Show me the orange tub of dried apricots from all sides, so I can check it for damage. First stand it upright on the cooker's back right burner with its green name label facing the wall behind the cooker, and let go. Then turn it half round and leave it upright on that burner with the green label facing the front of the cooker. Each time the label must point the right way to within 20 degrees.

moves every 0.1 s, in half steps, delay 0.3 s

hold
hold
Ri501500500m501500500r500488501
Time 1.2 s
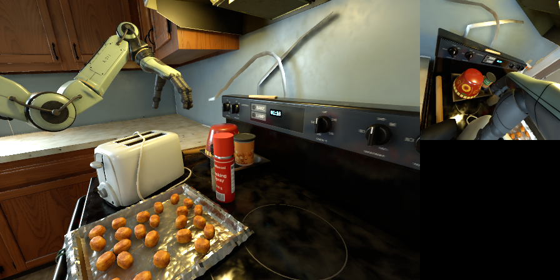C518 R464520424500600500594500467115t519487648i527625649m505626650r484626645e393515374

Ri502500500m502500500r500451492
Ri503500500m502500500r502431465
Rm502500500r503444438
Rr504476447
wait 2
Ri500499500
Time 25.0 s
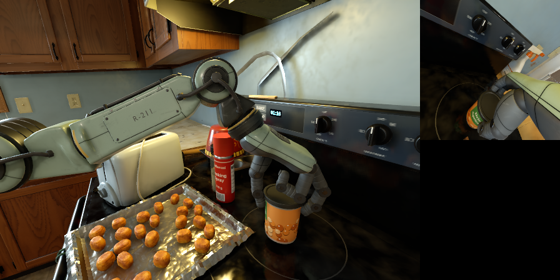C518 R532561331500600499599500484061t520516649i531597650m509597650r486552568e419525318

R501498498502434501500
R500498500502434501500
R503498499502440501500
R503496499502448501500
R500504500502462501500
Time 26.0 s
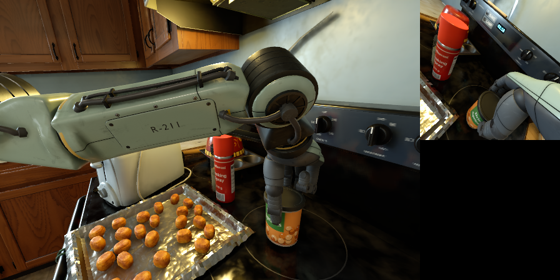C518 R533563331500600499562500579061t520516649i531597650m509597650r486552568e432507305

hold
Ri500501500m500501500
Rt500499500i500501500m500501500
Rt500498500i500503500m500503500
Rt500493500i500506500m500506500r500498503
Rt500492500r500497507
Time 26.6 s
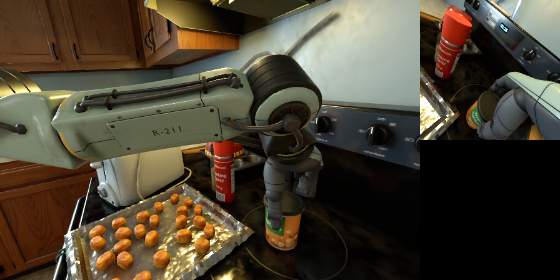C518 R533565331500600500561500580065t520514649i531599650m509598650r486552568e433507304

R500500500t500498500i499500500m499500500r500497508
Rt500499500i499501500m500501500r500499507
Rt500497500i500504500m500504500r500500505
Rt500497500r500500503
R500500500
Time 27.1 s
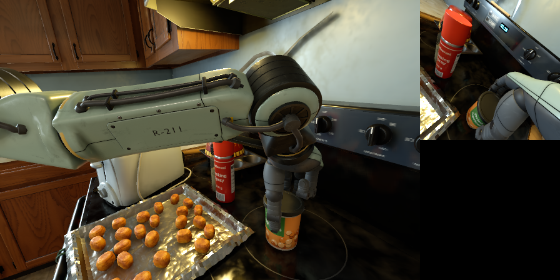C518 R533565331500600500561500580078t520507649i531604650m508603650r486549574e433507305

hold
hold
R500494500t500496500i500503500m500504500
R500482500500502500500t500493500i500507500m500507500
R498462499500506500500t500490500i500509500m500510500
R496440499500510500500t500492500i500507500m500503500
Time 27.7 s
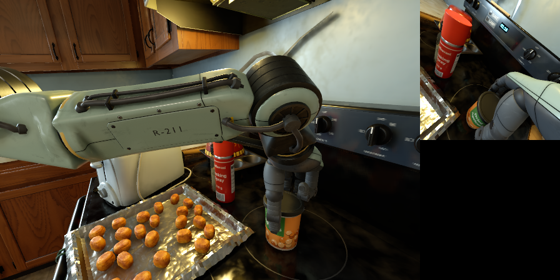C518 R533565331500600500561500580083t520505649i531608650m508607650r486549579e433506305

R489428496500514500500t500499500i500501500m500501500
R478424489500516500500t500499500i500501500m500503500
R471426486500518500500t500496500i500505500m500507500
R468432483501518503500t500492499i499505500m500509500
R465442484501516503500i500505499
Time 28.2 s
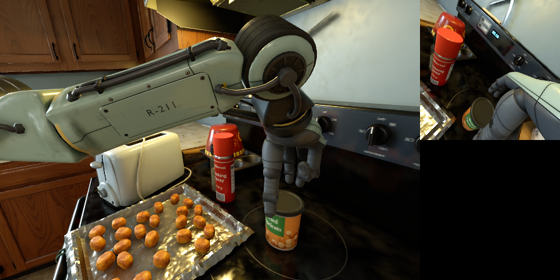C518 R532553330501600500566500575103t519494649i531617650m508615650r486549579e431510305

R472452484499512502500t500497499i500503499
R478466489499508502500
R487478495499506502500
R493488497
R496494499
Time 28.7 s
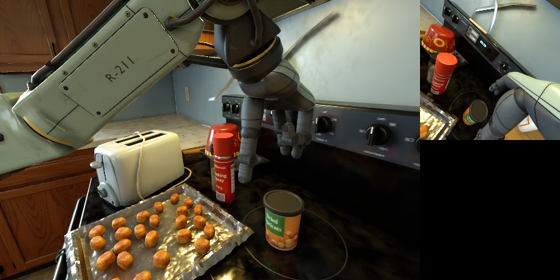C518 R524535326501600500577499564115t519488648i531624649m509625650r486549579e426517304

hold
hold
hold
hold
hold
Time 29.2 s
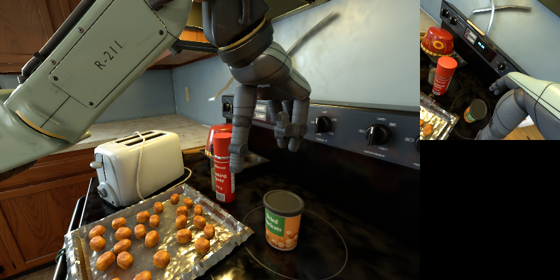C518 R522532325501600500579500562115t519487647i531625649m508625650r486549579e426517304

hold
hold
hold
hold
hold
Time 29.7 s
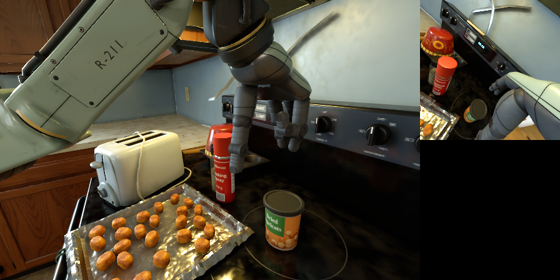C518 R522532325500600500579500562115t519487647i531625649m508625650r486549579e426517304

hold
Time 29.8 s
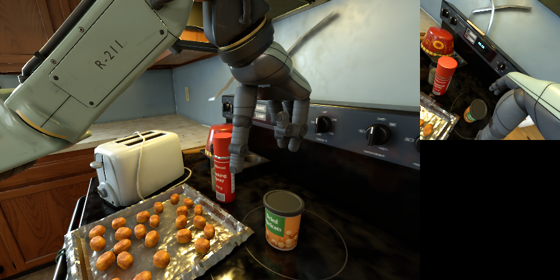C518 R522532325500600500579500562115t519487647i531625649m508625650r486549579e426517304

hold
hold
hold
hold
hold
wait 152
done
